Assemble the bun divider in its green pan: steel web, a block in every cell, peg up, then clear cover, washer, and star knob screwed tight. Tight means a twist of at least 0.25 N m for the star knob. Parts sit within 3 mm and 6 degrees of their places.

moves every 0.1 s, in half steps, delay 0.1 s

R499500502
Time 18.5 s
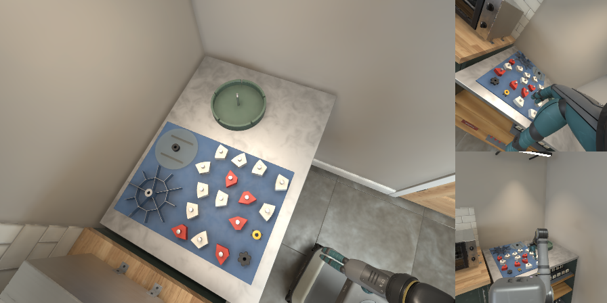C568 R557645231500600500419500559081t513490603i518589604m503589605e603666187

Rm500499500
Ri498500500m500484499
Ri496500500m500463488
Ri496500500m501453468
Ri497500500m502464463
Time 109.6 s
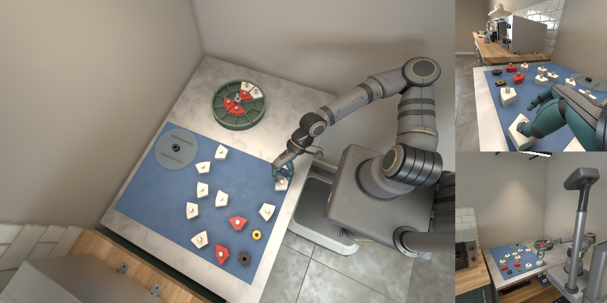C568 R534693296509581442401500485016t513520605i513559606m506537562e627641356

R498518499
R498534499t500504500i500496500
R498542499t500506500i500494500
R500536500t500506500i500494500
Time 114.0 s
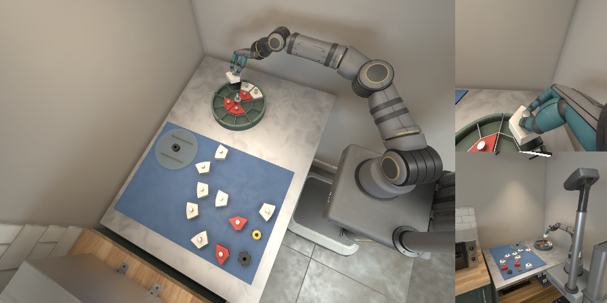C568 R493677406453580464440501580004t513527605i513550606m506537555e597639355

R497568510e494534504
R499546502e501522503
R500526500e501516503
R500518500e502510501
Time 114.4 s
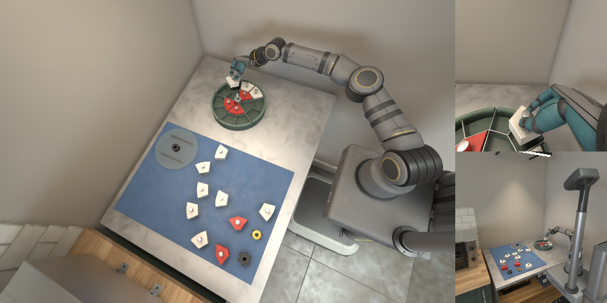C568 R493688408451581466443500582004t513527605i513550606m506537555e594645355

Re502508501
R500506500
hold
hold
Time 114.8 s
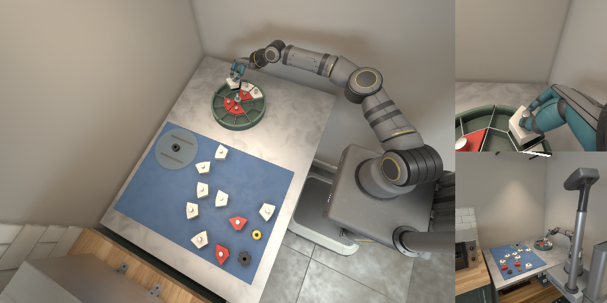C568 R493690408451581466443500582004t513527605i513550606m506537555e594647356

hold
hold
hold
R501498498
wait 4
R501500498
R503504497
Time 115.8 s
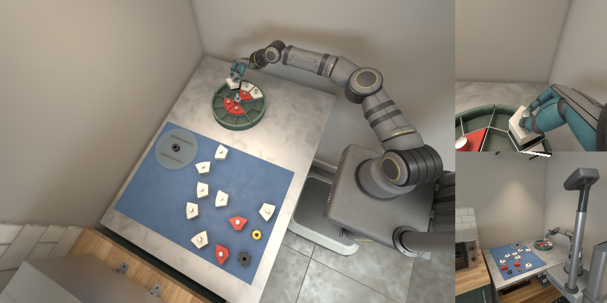C568 R493690408451581466443500582004t513527605i513550606m506537555e594647356

R503508497
R503512499
R500514500
R500514500
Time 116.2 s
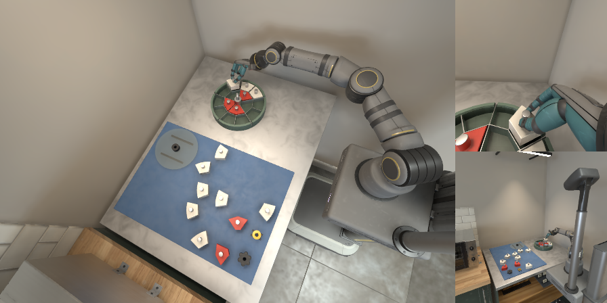C568 R493691408451581466443500582004t513527605i513550606m506537555e595647356

R500514500
R500512500
R500514500
R500514500
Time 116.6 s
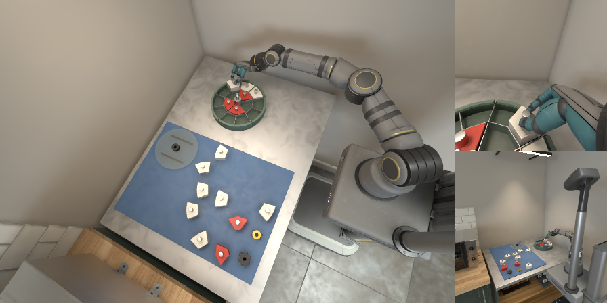C568 R493694408451581466443500582004t513527605i513550606m506537555e594648356

R501514498
R501514498
R501514498t503509498i501492498
R500514500
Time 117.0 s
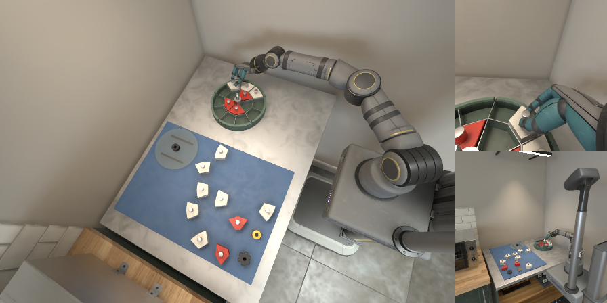C568 R493696408452581466443500582004t513527605i513550606m506537555e594650356

hold
hold
hold
hold
R500504500
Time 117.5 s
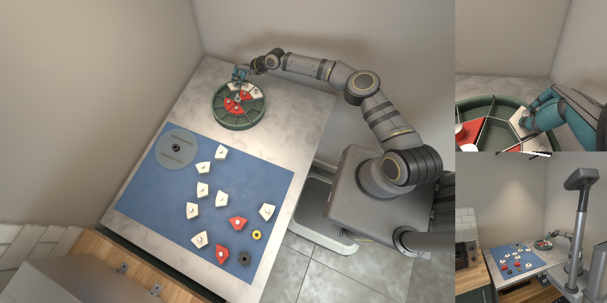C568 R493698408451581466443500582004t514528605i513550606m506537554e594651356

R500506500
hold
R498504499
R498504499t500509497
hold
R500500500
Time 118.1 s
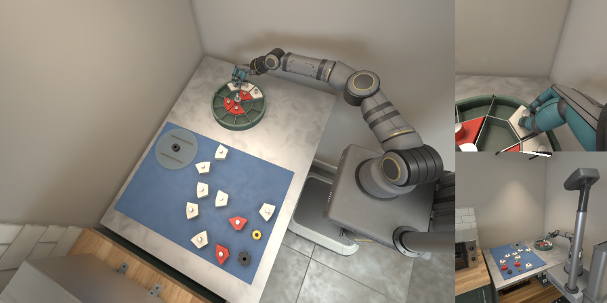C568 R493698408451581466443500582004t514527605i513550606m506537554e594651356

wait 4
R498500499
Rt501506498i501494498
R498498499t500501500i500499500
R498496499t500499500i500501500
Rt500499500i500502500
R500486500t500498500i500502500
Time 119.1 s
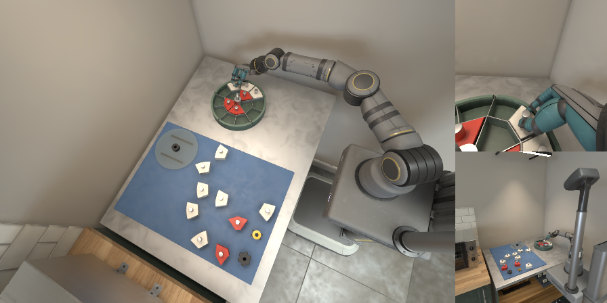C568 R493698408451581466443500582006t513526605i513551606m506537554e594651356

R500464500t500498500i499503500
R500436494501498498500t500494500i499507500m500500502
R500412475501494498500i500507499m500501503
R499406447504486495500i500505499m500500504
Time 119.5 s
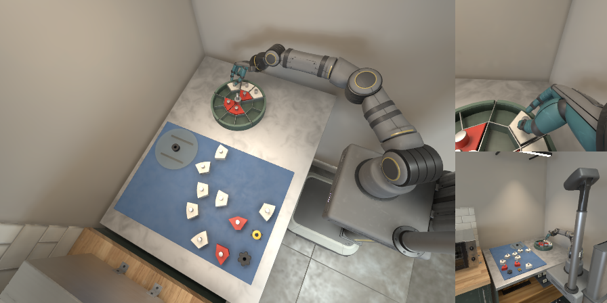C568 R493692407452581466443500582012t513522605i513556606m506537555e594648356

R499426413504476493500
R497456387508466490500m499499504e534452499
R497482375510458489500m499499504e530468499
R498496373512454489500e523478499
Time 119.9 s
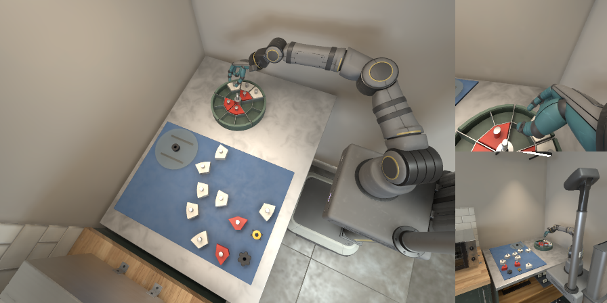C568 R493681393460584463432500574016t513519605i513560605m505537560e599638356

R498504373512454489500i500499500e513484500
R497506375512454489500t500500499
R495506374514452490500
R495506374513452492500
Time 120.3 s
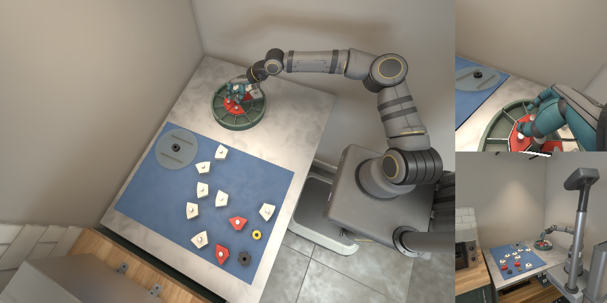C568 R493681373475589461416500554016t513520605i513559605m505536562e602634355

R497506375515452492500
R498506373515454494500e489490494
R498504373515454494500e483494494
R498504373516454495500
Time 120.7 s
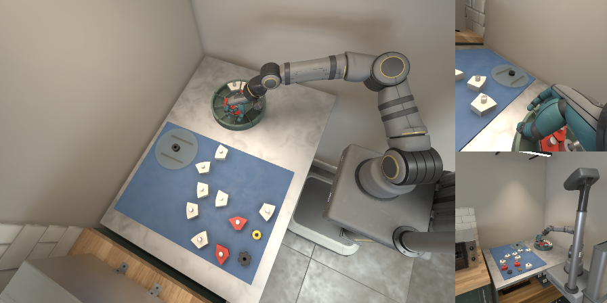C568 R493682352489593465405500530016t513519604i513559605m505536562e601631354

R497506375516454497500
R497506375516454497500
R499506374515454499500
R499506374516454501500e463494486
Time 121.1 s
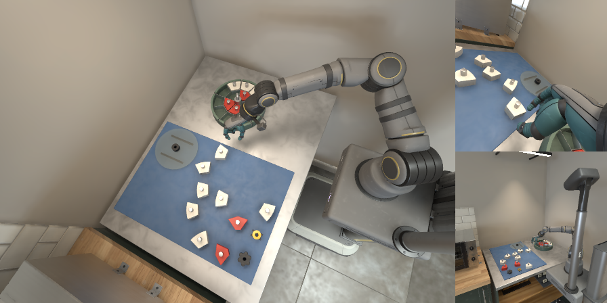C568 R492683331499596472400500504016t513519604i513559605m505536562e597629353

R499506374516454501500
R499506374516454503500
R499506374516454503500
R499506374515454505500
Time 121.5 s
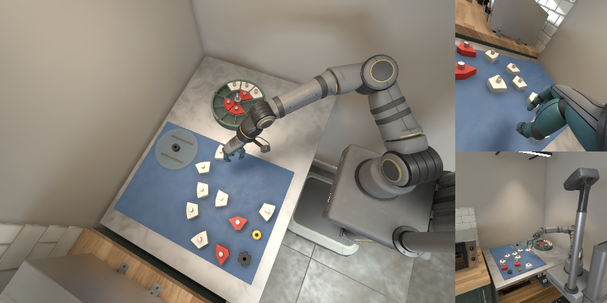C568 R492685311504598482402500478016t513519604i513559605m505536562e591628350

R499506374515454505500e445502474
R502506372515454507500
R502506372514454509500
R501506368514456509500
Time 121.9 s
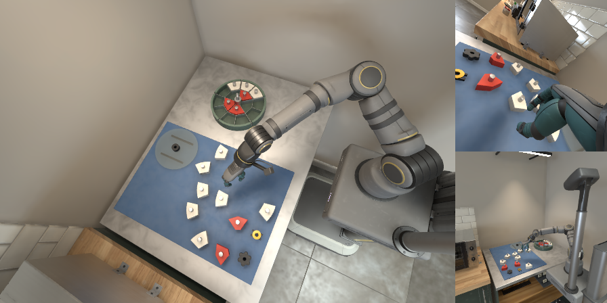C568 R492686290505600492412501453016t513519604i513559605m505536562e582627345

R501508363512460508500e437500450
R501512368508468507500e437500443
R502518385e447502449
R502522412501490503500
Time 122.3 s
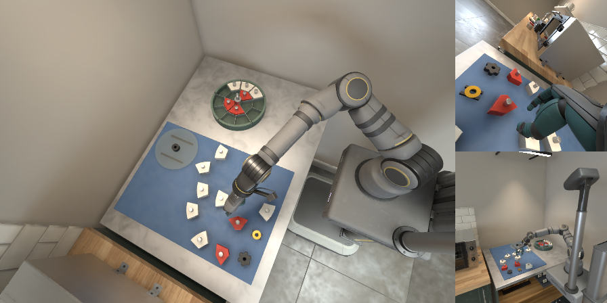C568 R492688269501600500424501435016t513519604i513559605m505536562e572627337

R502522448
R501520477
R499516496
R500514500
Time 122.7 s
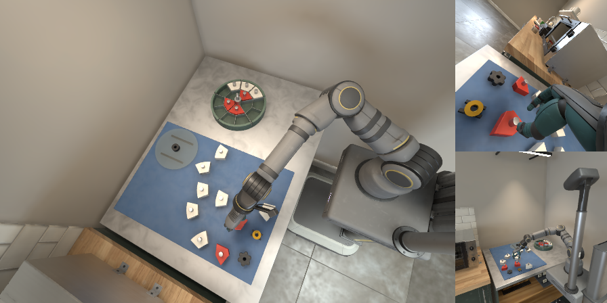C568 R492691260501600500425501433016t513519604i513559605m505536562e566627331

R499510502
hold
R501502503
hold
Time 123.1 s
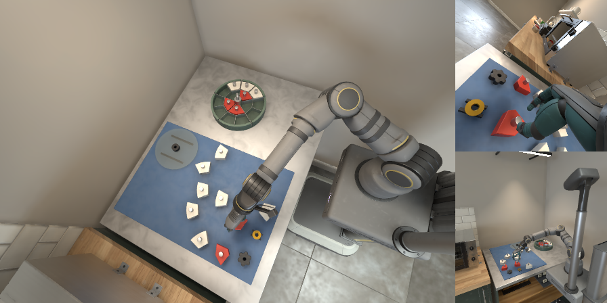C568 R492693259501600500425500433016t513519604i513559605m505536562e566628331

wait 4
R501498503
hold
hold
R501500503
hold
hold
R499516502
R499532502t500502500i500497500
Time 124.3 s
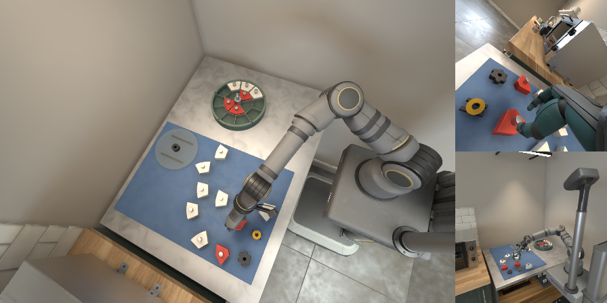C568 R493693260501600500425500433016t513519604i513559605m505536562e566628331

R499540502t500504500i500495500
R502534501i500495500
R502522501t499503500i500495500
Rt499503500i500495500
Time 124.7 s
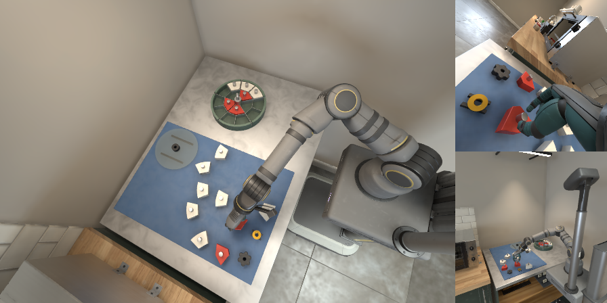C568 R492699260501600500425501433011t513522604i513556605m505536562e565629331

Rt499503500i500495500
Rt500503500i500494500
Rt500503500i500494500
Rt500501500i500497499
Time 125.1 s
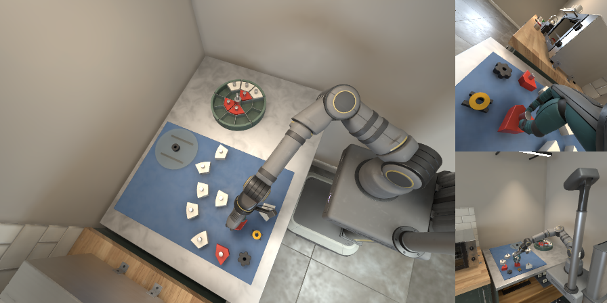C568 R493700260501600500425500433006t513525604i513550606m505536562e565630331

Rt500505498i501494497m500500498
Rt501506498i501494497m501500497
R501486503t501508498i501493498
R499460502m500500497
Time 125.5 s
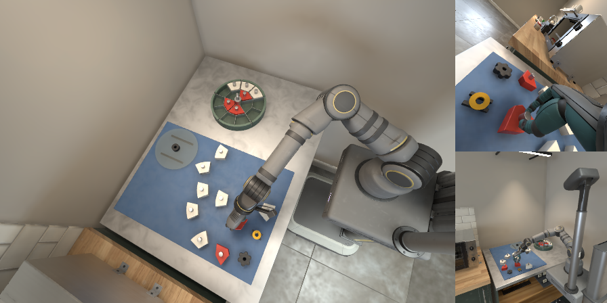C568 R493700260501600500425500433005t513525604i513549605m505536561e565630331

R499432515499504502500m500500497e520478511
R496412539499512502500e532468517
R495416566500524500500e545460523
R495438587500536500500t500506499m500500498e549458523
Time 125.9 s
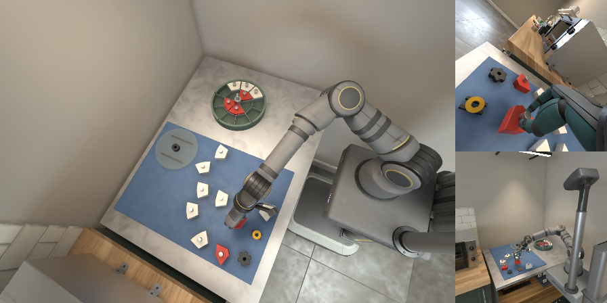C568 R492692262500600500424500435004t513526604i513549606m505536557e567627332

R494464595500544500500
R495484597500548500500
R496494596501548498500
R497498594501548498500
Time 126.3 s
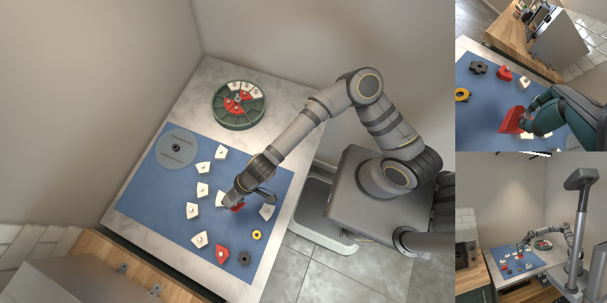C568 R491684276500600500411500453005t512525605i513548606m506537556e575620336

R499498594501548498500e535468501
R500498597500548500500e534470500
R502498597500548500500e532472498
R502498595502548501500t501507498m500501499e530472493
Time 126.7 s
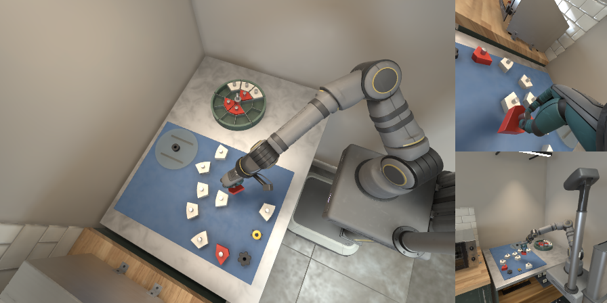C568 R491683291501600499402501479005t512525605i513548606m506536556e582614336

R505498594502548501500
R507498595502548501500
R509498595500548500500
R511500596500548500500
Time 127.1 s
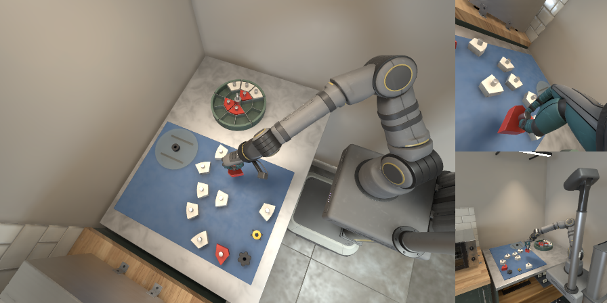C568 R491683307500600500400500506005t512526604i513549606m506537555e586609335

R511500594500548500500e515486494
R513498595500548500500e512488496
R514498593500550500500e509492497
R514498593500550500500e505494497
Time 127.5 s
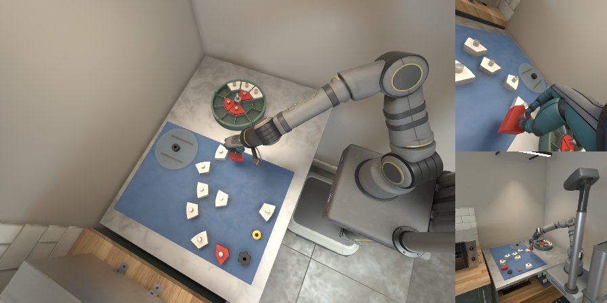C568 R493683323500600499406500533005t512526604i513549606m506538555e589607334

R516498594500548500500
R516498594503548499500
R518498592503548499500
R517498590500548500500
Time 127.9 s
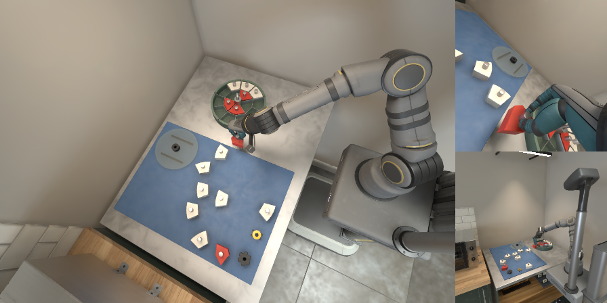C568 R496683338500600499419501558005t512526604i513549606m506538555e590606334

R517498590500548500500
R519500588500548500500e492512510
R519500588500548500500
R519500588500548500500
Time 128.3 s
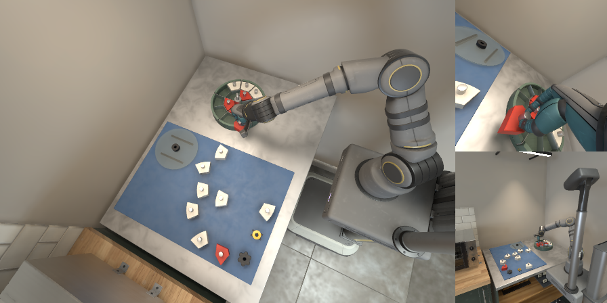C568 R498683352500600499437501578005t512526604i513549606m506538555e590606334

R521500595500548500500
R524500607502546501500
R524506607502538501500e491530522
R521516595503526499500
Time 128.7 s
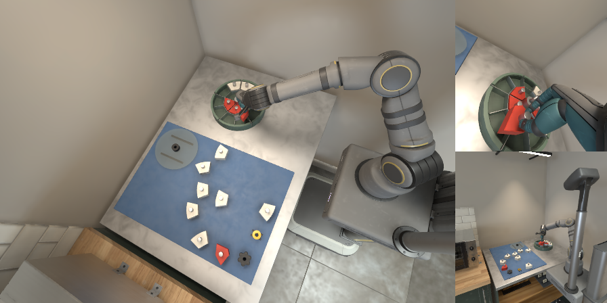C568 R502683368500600499461501592005t512526604i513549606m506538555e588609336

R515524568
R510524539
R505522516500502500500
R501516504
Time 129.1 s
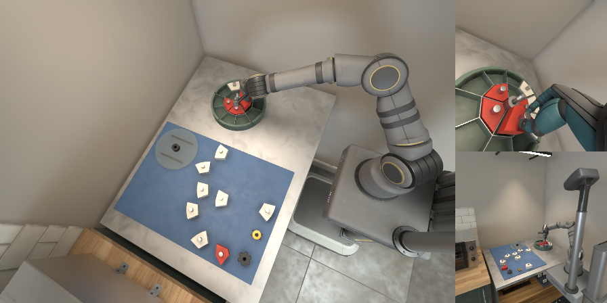C568 R505687381500600499471501596005t512526604i513549606m506538555e587614339

R500512500
R500508500
R500504500
hold
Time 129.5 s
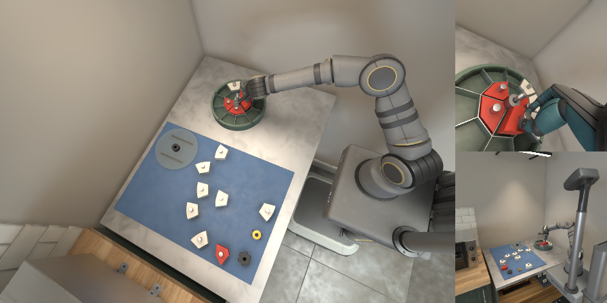C568 R505689381500600499472501596005t512526604i513549606m506538555e586615340

hold
hold
R502500501501500503500
R502504501503502503500
R504506501503504505500
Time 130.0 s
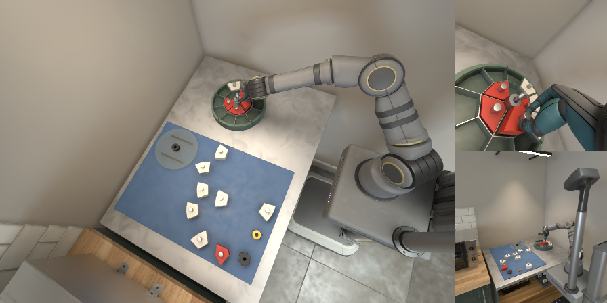C568 R505690381500600499472501596005t512526604i513549606m506538555e586615340

R503510499
R502512501501502503500
R500514500
R500514500
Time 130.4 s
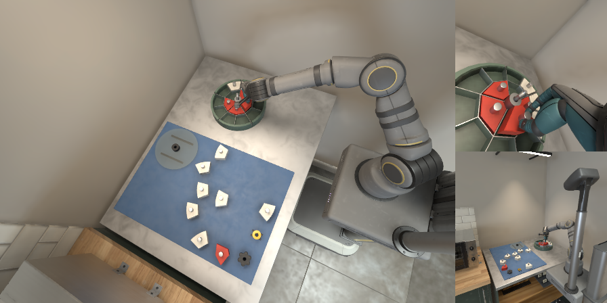C568 R505691381497600500474499596005t512526604i513549606m506538555e587615340

R500514500
R502514501
R500514500
R500514500
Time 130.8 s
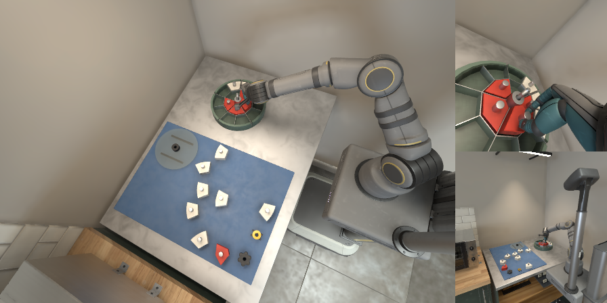C568 R505694381497600501474498596005t512526604i513549606m506538555e586615340

R500514500
R500514500
R500514500
R500512500
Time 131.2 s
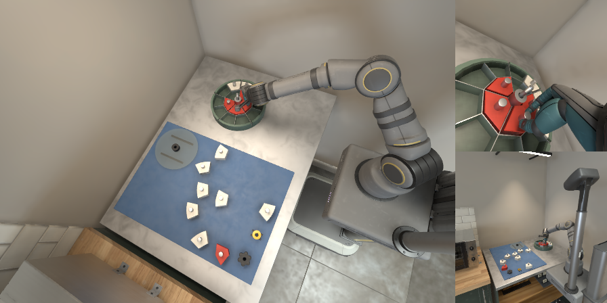C568 R505696381497600501474498596005t512526604i513549606m506538555e585616340

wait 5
R500502500
hold
hold
hold
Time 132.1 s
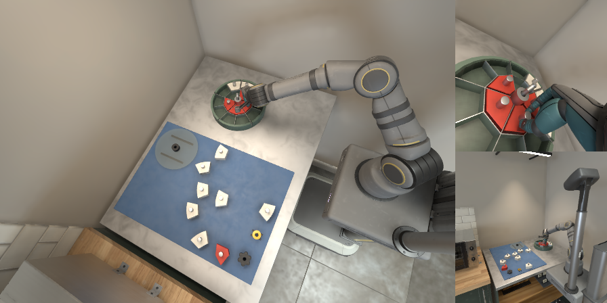C568 R505698381497600501474498596006t513525604i513549606m506538555e585617340

R500500500t501503499i500497499
R500498500t500499500i500499500
R500496500i500501500
R501492498t500498500i500502500
R499474489t500498500i500502500
R495456475500498500500t500497500i499503500e509480490
R486454439500492500500t500494500i499509499m500499502e508472482
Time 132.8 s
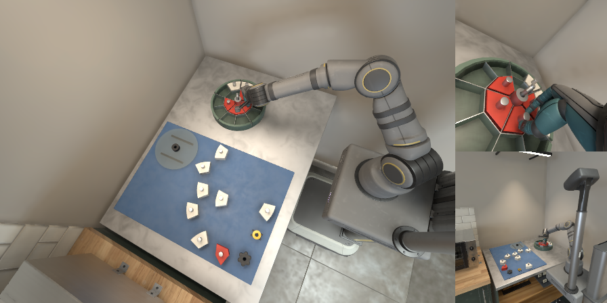C568 R505696381497600501474498596009t512523604i513551606m506538555e585616340

R479464405500482500500t501496500i500508499m500499504e504468476
R475480382501470498500t500498500i500506499m500501504e503466472
R475490378501460498500i500502500m500501503e504470474
R476494387499454497500m500500504
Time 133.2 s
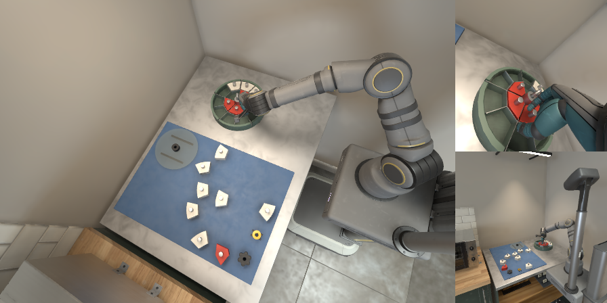C568 R502690366497600501463498593017t513519604i513559605m506537558e586611337

R480498394498452499500m500500502
R480498401498450499500m500500502
R481498403498450499500m500500501
R481498403500450500500e502492494
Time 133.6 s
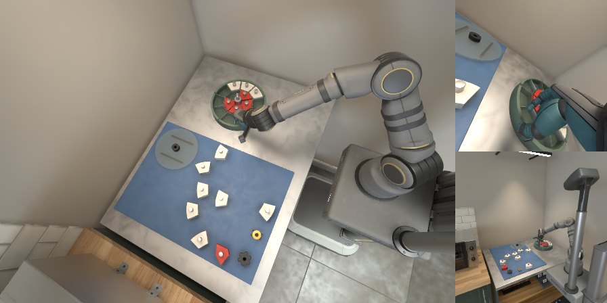C568 R498690348498600500439498579017t512519604i513560605m506537561e587607333

R481496403500450500500
R481498403500450500500
R479498403498450499500
R480498401498450499500
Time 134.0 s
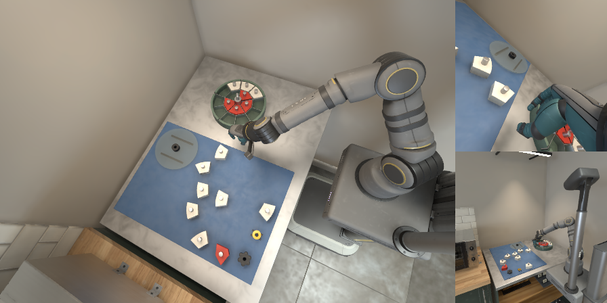C568 R495689332498600500419498559017t512519604i513560605m506537562e587606332

R482498401498450499500e489508501
R482498401500450500500e487512502
R482498401500450500500e482516505
R482498401500450500500
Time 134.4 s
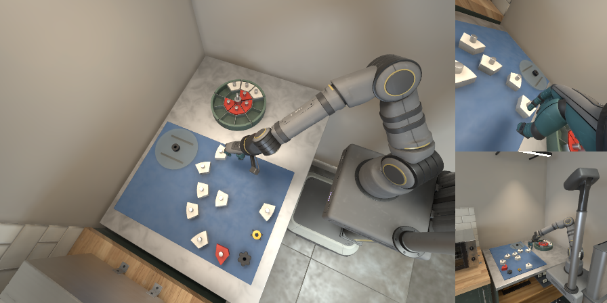C568 R492689316499600499406499534017t512519604i513560605m506537562e585607331

R484496402500450500500
R483498404500450500500
R483498404500450500500
R484498402498450499500e465534503
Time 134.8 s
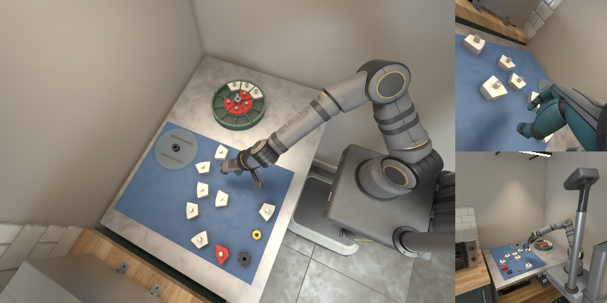C568 R489689299499600500400499506017t512519604i513560605m506537562e581609331

R484496402498450499500e461540504
R484498402500450500500e458544501
R483498404500450500500e455544496
R484498402500450500500e453546491
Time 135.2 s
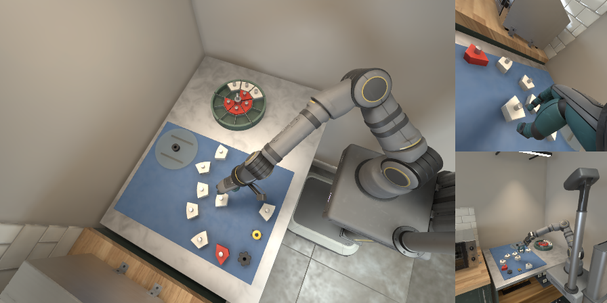C568 R486688283500600500403500478017t512519604i513560605m506537562e575615331

R486498403500450500500e450550486
R486496403500450500500
R486498403500450500500
R484496402500452500500
